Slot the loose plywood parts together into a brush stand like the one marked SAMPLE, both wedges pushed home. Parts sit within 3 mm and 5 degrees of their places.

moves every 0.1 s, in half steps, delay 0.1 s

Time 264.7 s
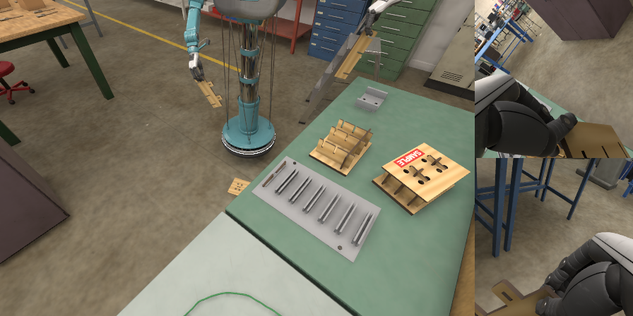C548 R448667558536592489463503407000t515539624i521554625m504554625e441593652 L631591500496600494588507546000t539443616i520457622m504456620e635552578

B506433507
B505435506
B505439506
B505443506
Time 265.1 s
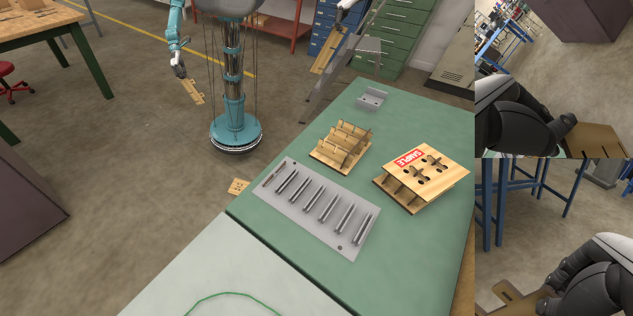C548 R422667567537592489465503407000t515539624i521554625m504554625e413593661 L605591513496600494587507548000t539443616i520457622m504456620e608552590

B504449505
B503456504
B503464504
B503472503
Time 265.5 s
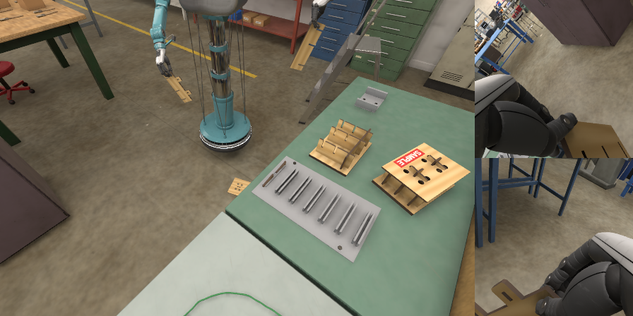C548 R401667574537592490466503406000t515539624i521554625m504554625e391593667 L585590522496600494587506550000t539443616i520457622m504456620e587552600

B502481502
B500490501
B502496501
B507497503
